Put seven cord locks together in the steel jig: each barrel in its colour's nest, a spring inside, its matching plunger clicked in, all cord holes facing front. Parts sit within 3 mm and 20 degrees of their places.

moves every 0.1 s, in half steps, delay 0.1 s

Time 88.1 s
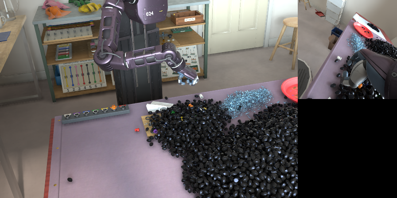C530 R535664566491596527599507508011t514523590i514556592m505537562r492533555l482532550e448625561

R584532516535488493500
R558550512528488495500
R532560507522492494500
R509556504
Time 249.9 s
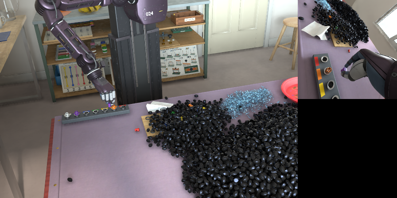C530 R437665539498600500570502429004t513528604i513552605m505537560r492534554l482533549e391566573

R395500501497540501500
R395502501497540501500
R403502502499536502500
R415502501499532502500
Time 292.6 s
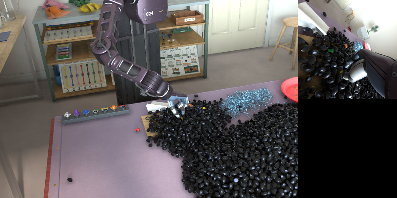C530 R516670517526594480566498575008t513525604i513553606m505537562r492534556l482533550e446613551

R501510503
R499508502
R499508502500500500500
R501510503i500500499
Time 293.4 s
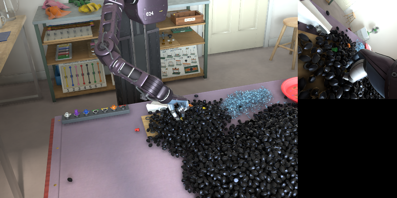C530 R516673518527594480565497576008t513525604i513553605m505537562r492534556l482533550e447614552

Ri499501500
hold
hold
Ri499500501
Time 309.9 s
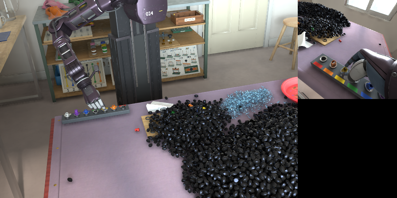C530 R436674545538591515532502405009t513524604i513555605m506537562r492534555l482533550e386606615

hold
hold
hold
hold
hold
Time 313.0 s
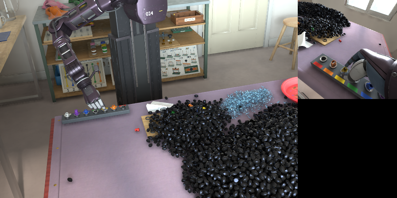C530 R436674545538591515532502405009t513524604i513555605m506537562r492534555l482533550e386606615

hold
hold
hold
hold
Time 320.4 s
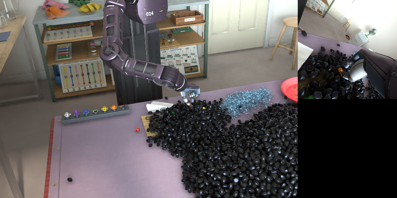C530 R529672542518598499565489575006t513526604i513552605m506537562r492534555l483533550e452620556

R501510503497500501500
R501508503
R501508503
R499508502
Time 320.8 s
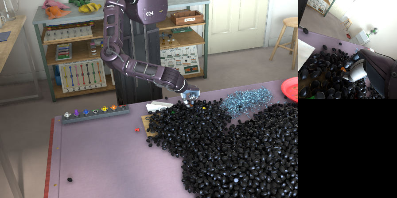C530 R529674542517598498565490575006t512526604i513553606m506537563r492534555l483533550e452620556

R499508502
hold
R502502501
hold
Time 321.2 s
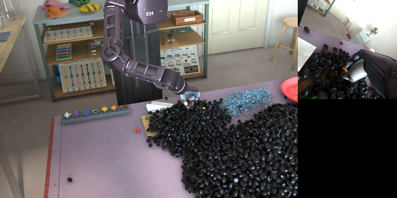C530 R529675542518598498565490575006t512526604i513553606m506537563r492534555l483533550e452621556

hold
hold
hold
hold
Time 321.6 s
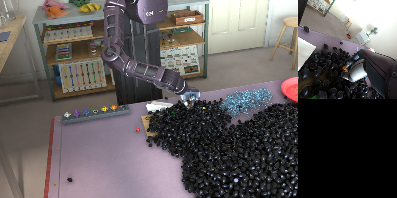C530 R529675542518598498565490575006t512526604i513553606m506537563r492534555l483533550e452621556

R498498504
hold
hold
hold
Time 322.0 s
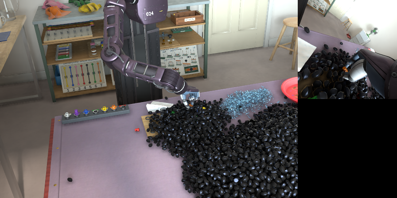C530 R528675542518598498565490575006t512526604i513553606m506537563r492534555l483533550e452621556

R501500503
Rt500504500i500494500
hold
R501500503t500504500i501494500
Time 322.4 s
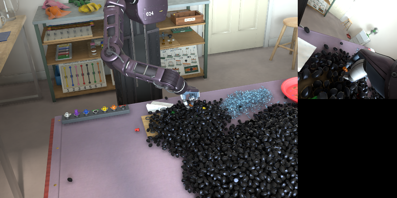C530 R528675542518598498565490575003t512528604i513549606m506537563r492534555l483533550e452621556

Rt500501500
R501500503t501503499i501495498m500500498l500500499
Ri501495498r499500499
Rt500504499
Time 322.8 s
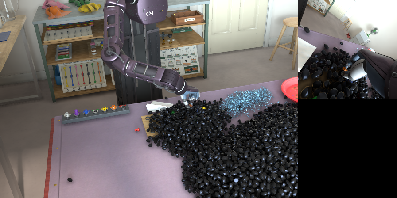C530 R529675543518598498565490575002t513528605i514547606m506537561r492534555l482533549e452621556

Rm500500499
hold
hold
R501496503
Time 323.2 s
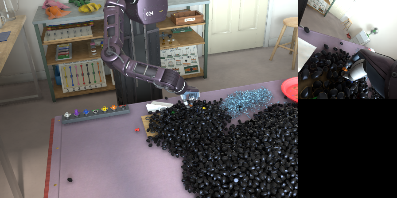C530 R529675543518598498565490575002t512528605i514547606m506537561r491534554l482533549e452621556

R501492503
R499488502
R500486500
R502480501
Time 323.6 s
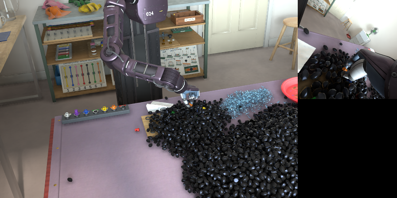C530 R528673543518598498565490575002t512528605i514547606m506537561r491534554l482533549e451620556

R499476502
R489470500497508501500
R476470494493518501500
R461478490490528502500
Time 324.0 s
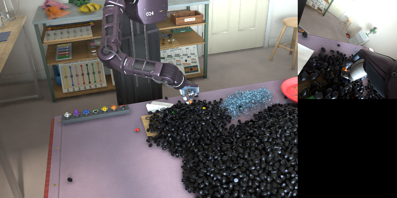C530 R526668542517598495570492571002t512528605i514547606m506537561r491534554l482533549e446619555

R449490487490534502500
R443496485488536502500
R443498485488536502500
R446498484488536503500
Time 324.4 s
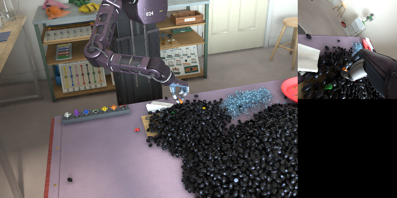C530 R515666538512598483585498553002t512528605i514547606m506537561r491533554l482533549e432616557

R446500484488536503500
R446500484488536502500
R445500485488536502500
R443500485488538503500
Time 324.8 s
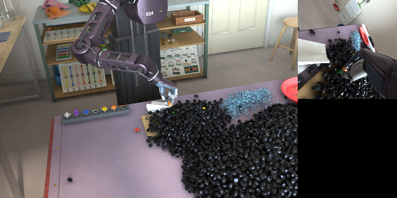C530 R504666534505596473596503529002t512528605i514547606m506537561r491533554l482533549e419613561

R446500484488538503500
R446500484488536503500
R446500484488536503500
R445500481488538503500
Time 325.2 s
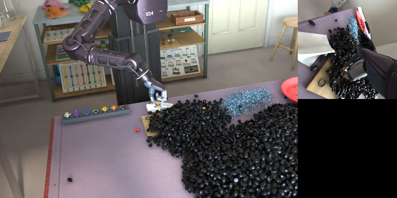C530 R492666530495594465600507503002t512528605i514547606m506537561r491533554l482533549e410610566

R447500482488538503500
R447500482488536503500
R446500484488536503500
R445500481486536503500
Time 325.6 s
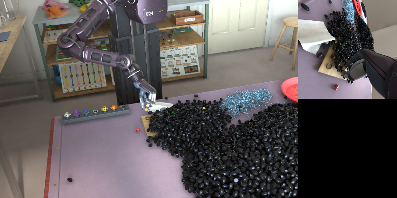C530 R480666526483590460597508477002t512528605i514547606m506537561r491533554l482533549e405609571

R447500482486538503500
R447500482488538503500e483500519
R447502482488538503500e486500518
R447504482488536503500
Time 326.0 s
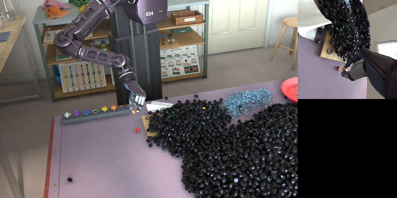C530 R468666522471586459587506451002t512528605i514547606m506537561r491533554l482533549e401609576

R449506483488536503500
R449514483488536503500
R453522482488536503500
R465536485490534504500
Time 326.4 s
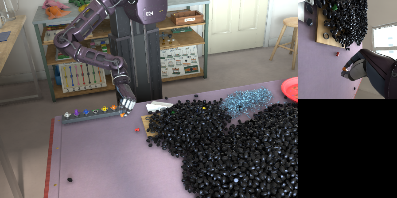C530 R457669519459582460572502431002t512528605i514547606m506537561r491533554l482533549e400613580

R480546491490530504500
R493548497492520503500
R499540502
R501524503
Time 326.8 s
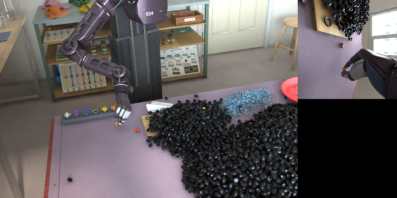C530 R454678517452580463561500421002t512528605i514547606m506537561r491533554l482533549e405622585

hold
hold
hold
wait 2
R503500499
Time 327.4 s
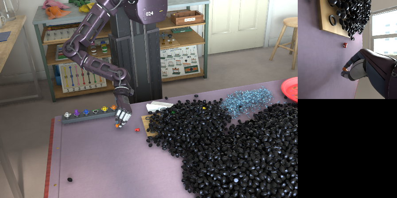C530 R454679518452580463561500421002t512528605i514547606m506537561r491533554l482533549e406622585

hold
hold
hold
R502502501
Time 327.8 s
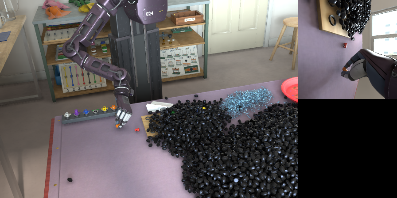C530 R454679517452580463561500421002t512528605i514547606m506537561r491533554l482533549e406622585

R502506501
R500508500
R500508500
R500508500
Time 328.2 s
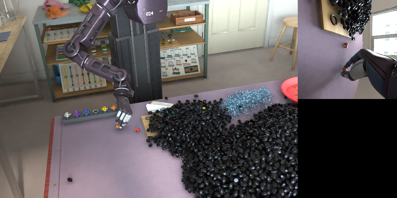C530 R454680517452580463561500421002t512528605i514547606m506537561r491533554l482533549e406623585

R502508501
hold
R502502501t500503499i500497499r500500499l500500499
Rt500501500i500499500l500500499
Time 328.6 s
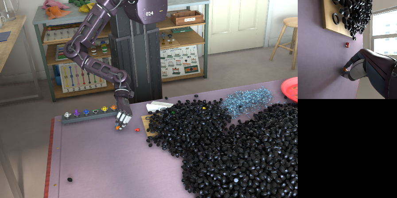C530 R454681517452580463561500421002t512527605i514547605m506537561r491533554l482533549e407624585

Rt500499500i500501500r500500501l500500501
Rt500497500i500504500r500500501l500500501
Rt500495500i500506500
hold
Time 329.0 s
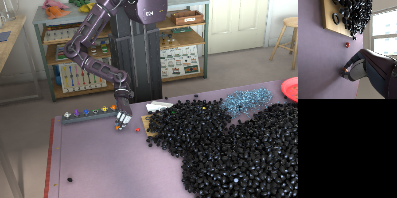C530 R454681517452580463561500421006t512524605i514548605m506537561r491533554l482533549e407624585

Rt500499500
Ri499504501
Ri499504501
Ri499505501
Ri500504501
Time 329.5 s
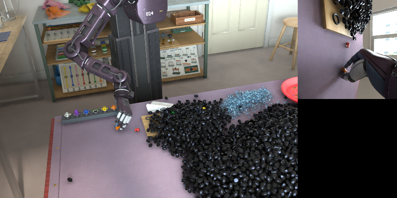C530 R454681517452580463561500421009t512523605i513552605m506537561r491533554l482533549e407624585

hold
hold
R501498498509500489500
R497496497518500477500
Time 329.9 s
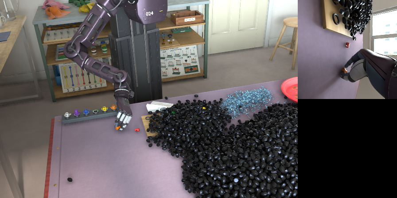C530 R454681517453580463561500421010t512523605i513554606m506537561r491533554l482533549e406623585

R495494496523502471500
R495494496523502471500i500501500
R497496497521502470500
R497496497521502470500i500500499
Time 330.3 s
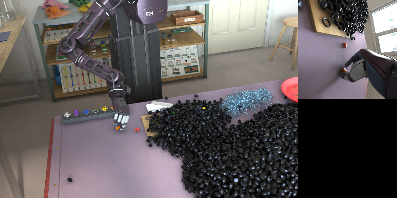C530 R454681517470593477560500420010t512523605i513555606m506537561r491533554l482533549e401616582

R497496497521502470500m500500501
R495494496521502470500r500500501
R495496496521500470500t501501500l501500501
R494498498524500469500i500499500m500500501
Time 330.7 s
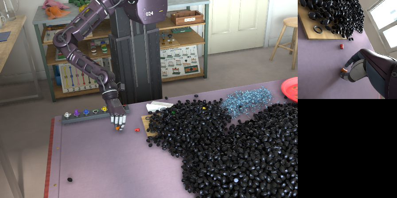C530 R454681517493600494559499420010t512523605i513555605m506537561r491533555l482533549e398608578

R496498498523502471500
R494498498523502471500
R494498498521502470500
R493498495521504472500e505494489
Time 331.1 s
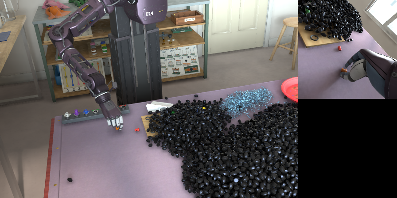C530 R453681517511599508559500419009t513524605i513554605m506537562r491533555l482533550e397600573

R495500496521504470500
R498502499521502470500
R499500497522502468500
R499502497522500468500
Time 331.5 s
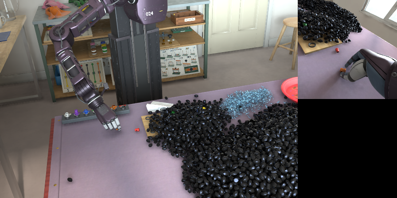C530 R452681516531593521557500418009t513524605i513554605m506537562r491533555l482533550e399606575

R498504499522500468500
R498504499521502472500
R500502500515502480500
hold
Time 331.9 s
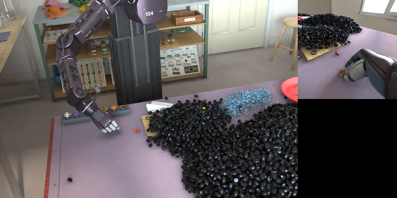C530 R452681516549580534556500417009t513524605i513554605m506537562r491533555l482533550e405614575

hold
hold
R500500500499490502500
R500500500499480502500
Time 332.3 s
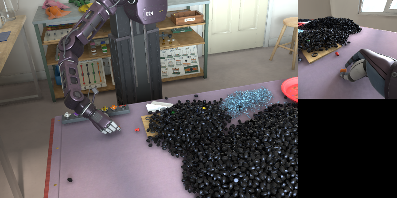C530 R452681516551579535556500417009t513524605i513554605m506537562r491533555l482533550e406615575

R501500498500476500500
R500500500500478500500
R500502500500486500500
R500502500499494502500
